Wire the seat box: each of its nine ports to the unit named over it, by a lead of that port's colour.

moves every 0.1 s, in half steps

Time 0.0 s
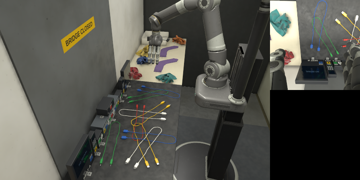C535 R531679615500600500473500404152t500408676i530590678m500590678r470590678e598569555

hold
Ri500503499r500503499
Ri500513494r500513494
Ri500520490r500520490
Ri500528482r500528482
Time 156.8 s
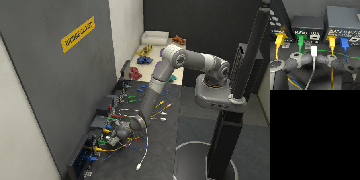C535 R451749473429568521525497597009t500481659i530624657m500514661r470625657e543617486

hold
hold
R487500504506508500500
R476500506509516497500
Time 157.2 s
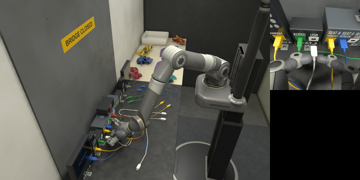C535 R450749473430567523527495596009t500481659i530626655m500514661r470626655e543618485

R477502502506512497500
R483500502
R487498504
R489500505
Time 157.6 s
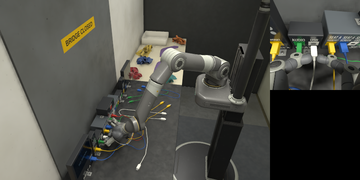C535 R446749474432567529532492594009t500481659i530626655m500513661r470626655e541621484

R490502504
hold
hold
R499500501
R503500500501500501500
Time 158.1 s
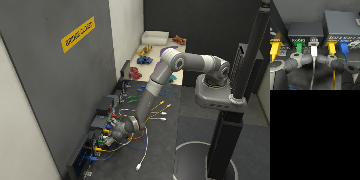C535 R445749474432567529532492594009t500481659i530626655m500514661r470626655e541621484

R506502500503496511500
R507502502502494520500
R504502499501494516500
hold
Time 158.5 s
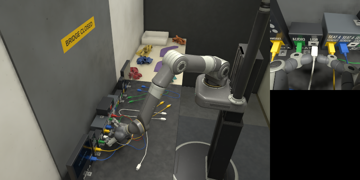C535 R446749474425560527530494595009t500481659i530626655m500513661r470626655e543623480

hold
hold
hold
hold
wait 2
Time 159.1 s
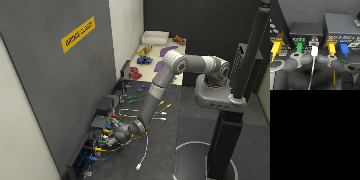C535 R446749474424560527529495595009t500481659i530626655m500513661r470626655e543623480

R499498501496490501500
R500498503491482503500
R501498504493486501500
hold
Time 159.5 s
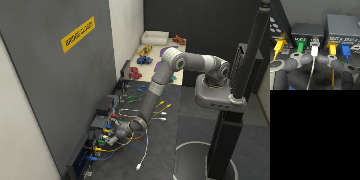C535 R446748474422560517521499598009t500481659i530626655m500513661r470626655e542620483

hold
hold
hold
hold
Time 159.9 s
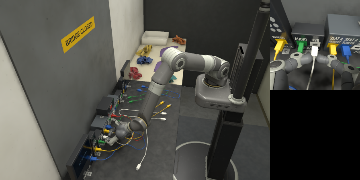C535 R446749474422560517520499598009t500481659i530626655m500513661r470626655e542620483

hold
R496500501
R491500503
R493500504
R493500504
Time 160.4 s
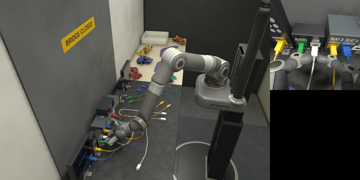C535 R445749474422560517520499598009t500481659i530626655m500513661r470626655e542620483

hold
hold
R493500504
R491500505
hold
R490500507
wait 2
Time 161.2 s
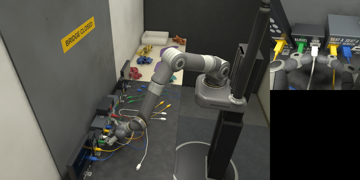C535 R445749474422560517520499598009t500481659i530626655m500513661r470626655e542621484

R489498505
R487498504
R481498507
R477500508
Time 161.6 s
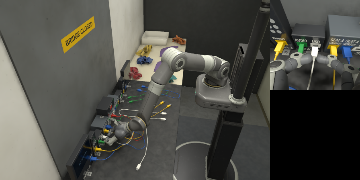C535 R445748474422560517520499598009t500481659i530626655m500514660r470626655e542621484

R476500509
R476500509
R481500507
R484502507
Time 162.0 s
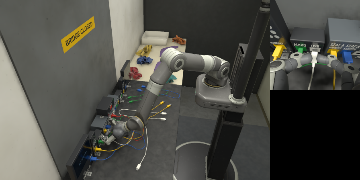C535 R441748475422560517520499598009t500481659i530626655m500513661r470626655e541621485

hold
hold
hold
R497502503
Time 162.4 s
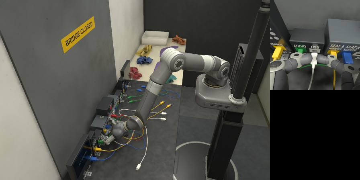C535 R441748475422560517520499598009t500481659i530626655m500513661r470626655e541621485

R503498500500502500500
R503498500496504498500
R501496499493506496500
R500496500494504497500
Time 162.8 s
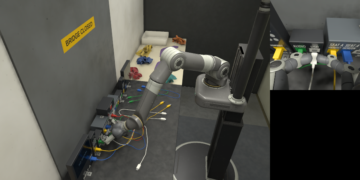C535 R442747475423562517524502597009t500481659i530626655m500513661r470626655e541620485

R500498500496502498500
hold
hold
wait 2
R499500499500498500500
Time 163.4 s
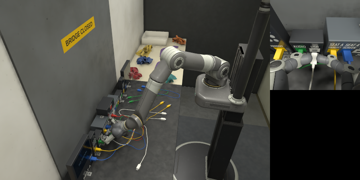C535 R442747475424563517524504597009t500481659i530626655m500513661r470626655e541620486

R497500500
R496500501
R494498503
R493500504
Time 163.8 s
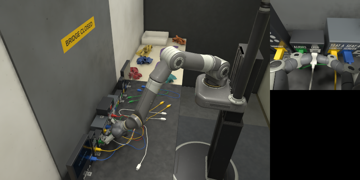C535 R441747475424563516523503597009t500481659i530626655m500513661r470626655e541620486

hold
R494500503
hold
hold
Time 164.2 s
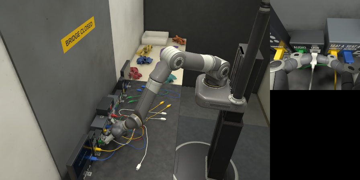C535 R441747475424563516523503597009t500481659i530626655m500513660r470626655e541620486

R496500504499500501500
hold
R494502506497500500500
R490502507
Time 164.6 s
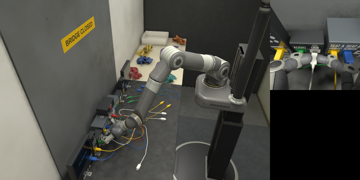C535 R441747475424563515523505597009t500481659i530626655m500513660r470626655e540620487

R490500507499502501500
R489500505
hold
R487502507
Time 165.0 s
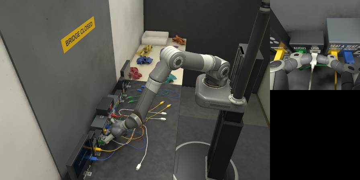C535 R441747475424563515524506597009t500481659i530626655m500513660r470626655e540620487

hold
hold
hold
R494500506500498500500i500498502
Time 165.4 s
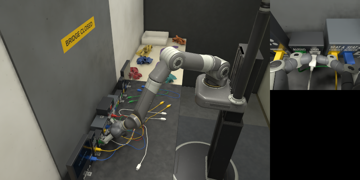C535 R440747475424562516525505597008t500481660i530627655m500512659r470626655e540620487

R494500506
Ri500497503
hold
Ri500497503m500482490
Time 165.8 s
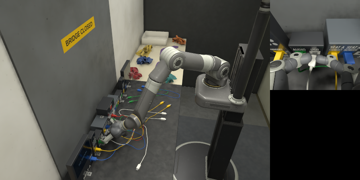C535 R440747475424562516525505597008t500480661i530627655m500511659r470626655e540620487

hold
hold
hold
hold
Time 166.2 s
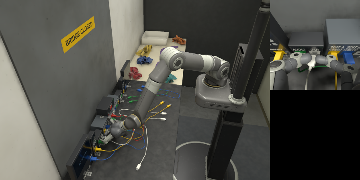C535 R440747475424562516525505597008t500480661i530626656m500511658r470626655e540621486

hold
hold
R500500503
R507500502
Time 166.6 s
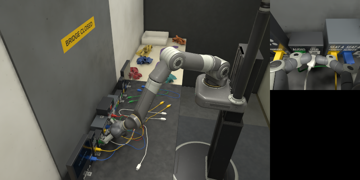C535 R440747475424562516525505597007t500480662i530626656m500510657r470626655e540620486

R514498498
R524498494499496499500i500502498
R540502484497492500500i500502498m500494500
R554510482496488501500t500513490m500499504
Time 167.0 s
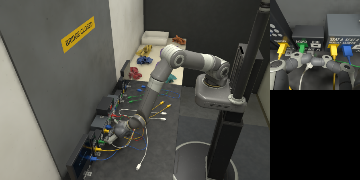C535 R447748473423563512521507598000t500481661i530626656m500500650r470626655e542618487

R558520483496486501500m500501505
R557526485496486501500t500512490m500501506
R546528487497488500500m500502506
R533528491497492500500
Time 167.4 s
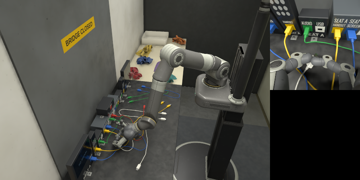C535 R458752470422562503511509599000t500481661i530626655m500501650r470627655e541617489

R518524496497496500500
R514526498r500499501
R510524499r500498502
R508522503r500497503
